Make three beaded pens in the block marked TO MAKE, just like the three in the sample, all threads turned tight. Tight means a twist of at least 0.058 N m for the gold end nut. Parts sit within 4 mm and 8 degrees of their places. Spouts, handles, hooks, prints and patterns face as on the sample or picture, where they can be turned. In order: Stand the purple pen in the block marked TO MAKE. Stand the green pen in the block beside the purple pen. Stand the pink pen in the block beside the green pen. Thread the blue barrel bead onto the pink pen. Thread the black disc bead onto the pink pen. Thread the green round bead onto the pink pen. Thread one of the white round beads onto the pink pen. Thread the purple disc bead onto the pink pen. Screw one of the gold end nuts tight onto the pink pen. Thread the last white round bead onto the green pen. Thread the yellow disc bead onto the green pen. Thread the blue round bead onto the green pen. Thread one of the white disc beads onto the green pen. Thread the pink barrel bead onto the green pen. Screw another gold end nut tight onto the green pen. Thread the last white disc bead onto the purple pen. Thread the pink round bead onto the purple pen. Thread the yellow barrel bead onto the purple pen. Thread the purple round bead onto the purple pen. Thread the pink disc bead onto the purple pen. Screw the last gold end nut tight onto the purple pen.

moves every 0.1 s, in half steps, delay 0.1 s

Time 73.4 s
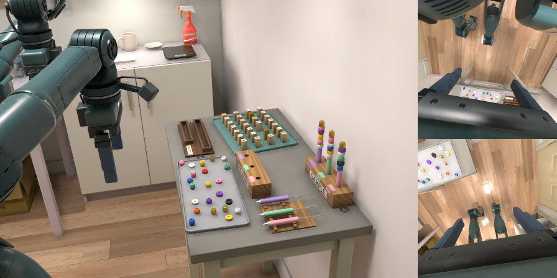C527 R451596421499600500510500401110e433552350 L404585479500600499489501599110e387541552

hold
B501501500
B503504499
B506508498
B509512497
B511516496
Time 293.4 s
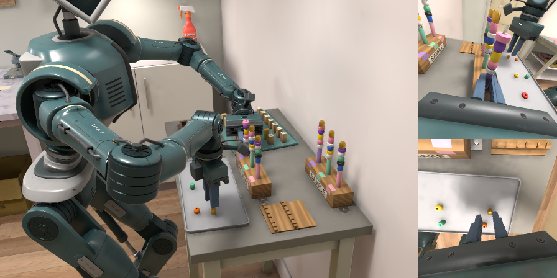C527 R493656469499600500542501409023e464588401 L521647521502534406400501498011e474603626

R501502498498500500500
hold
hold
R500510500
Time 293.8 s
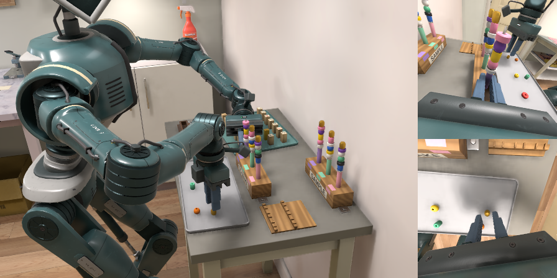C527 R493656468499600500542500409023e464588401 L521647521502534406400501498011e474603626

R500522500
R500526500
R500522500
R500516500
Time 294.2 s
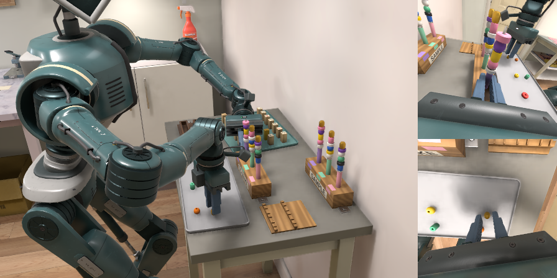C527 R493660467499600500542500409023e464590401 L521647521502534406400501498011e474603626

R500510500
hold
hold
R500500500500500500484
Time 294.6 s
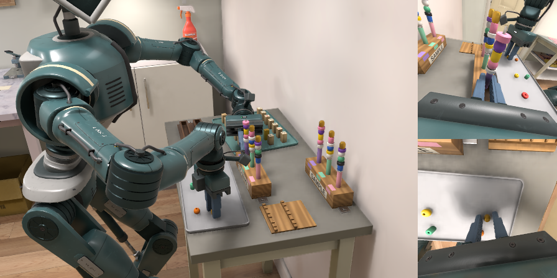C527 R493662467499600500542500409023e465591401 L521647521502534406400501498011e474603626

hold
hold
hold
R500498500
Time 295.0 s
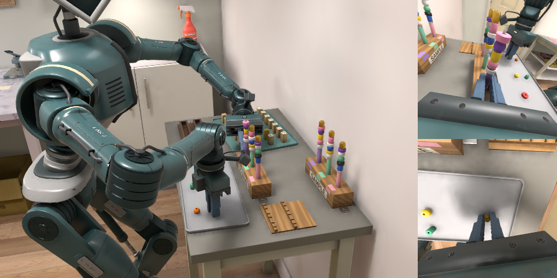C527 R493662467499600500542500409013e465591401 L521647521502534406400501498011e474603626

R500486500
R501472504
R502456524500496500500
R504442549500492500500
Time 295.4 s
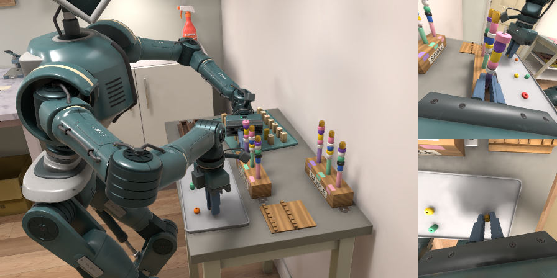C527 R493660468499600500542500409013e465590401 L521647521502534406400501498011e474603626

R511436567500490500500e551470547
R517436576500488500500e555470556
R522440581500486500500e558470568
R527442582500484500500
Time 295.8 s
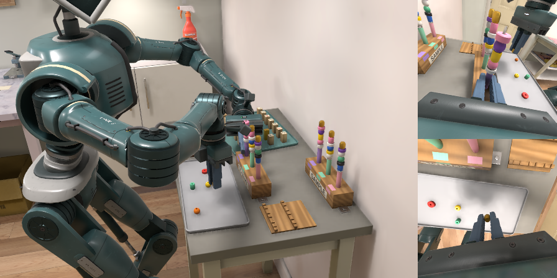C527 R496647480499600499549500413013e474584410 L521647521502534406400501498011e474603626

R533442583500484500500
R536442580502484500500
R540444579502484500500
R542444578500484500500
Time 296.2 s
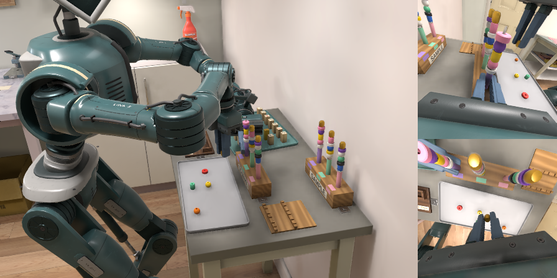C527 R502635497499600499558500419013e484578426 L521647521502534406400501498011e474603626

R546446577500486500500
R547450575500488500500
R544458563502490500500
R539466550501490498500
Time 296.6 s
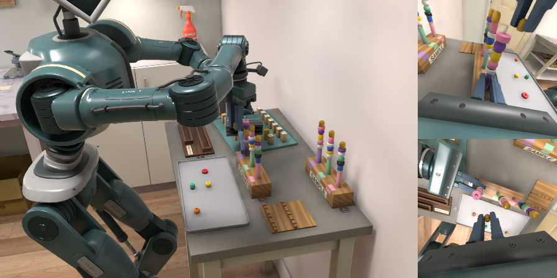C527 R512623514498600499567501425013e490573443 L521647521502534406400501498011e474603626

R527476534501492498500
R516486523
R509492510500498500500
R505496505
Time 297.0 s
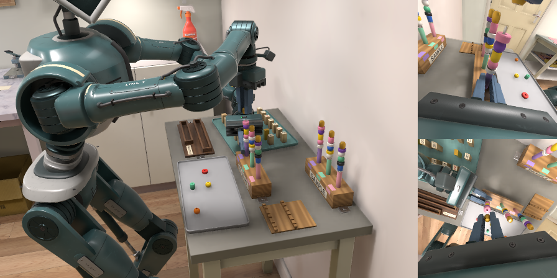C527 R518618522499600500571501429013e492571453 L521647521502534406400501498011e474603626

hold
hold
hold
R500506498500492500500
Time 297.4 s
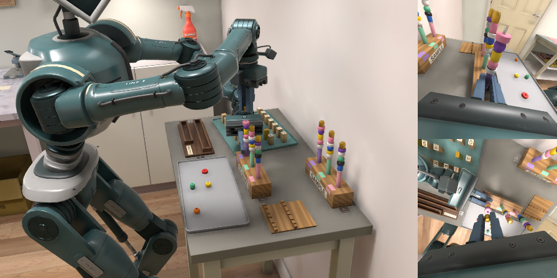C527 R519617522499600500571501430013e492570454 L521647521502534406400501498011e474603626

R500510498500482500500
R499516496500474500500
R497520497500470500500
R497520497500476500500
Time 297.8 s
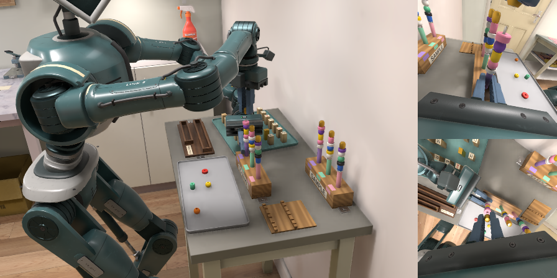C527 R519619522499600500578501438013e492571454 L521647521502534406400501498011e474603626

R498516499500486500500
R500514500
R500514500
R500508500500500500500
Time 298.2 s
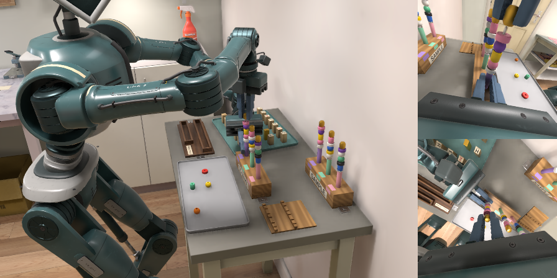C527 R519623522499600500585501448013e492574453 L521647521502534406400501498011e474603626

hold
hold
R500500500500526500500
R500500500500554500500
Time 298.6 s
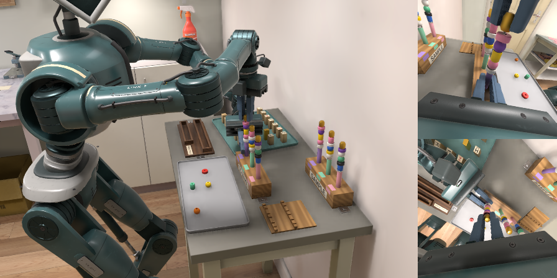C527 R519624522499600500585501448013e492574453 L521647521502534406400501498011e474603626

R500500500500582500500
R500500500500600500500
R500500500500610500500e498486499
R500500500500612500500
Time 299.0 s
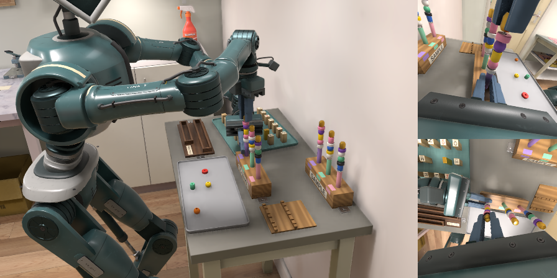C527 R519624522499600500546501411013e492574453 L521647521502534406400501498011e474603626

R500500500500612500500
R500500500500614500500
R500500500500614500500
R500502500500614500500
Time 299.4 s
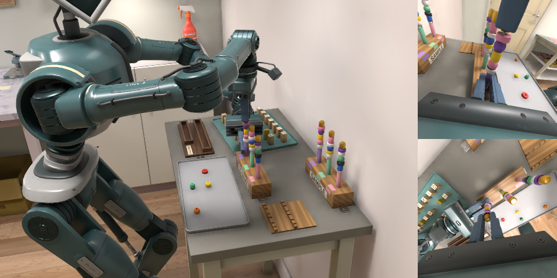C527 R519624522499600500466500406013e492571453 L521647521502533406400501498011e474603626

R500502500498614500500
R500502500498614500500
R500502500500612500500
R500502500500614500500
